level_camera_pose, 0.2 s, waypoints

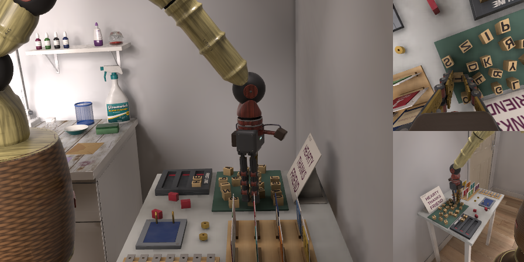R 118 508 1207, 0 100 0, 37 0 93, 26. Base. Camera 550, -2 27 96, 100 6 0
R529627552500600500537500593026 B500500500

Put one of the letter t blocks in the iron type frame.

R530622552501600500537500593024 B501501500
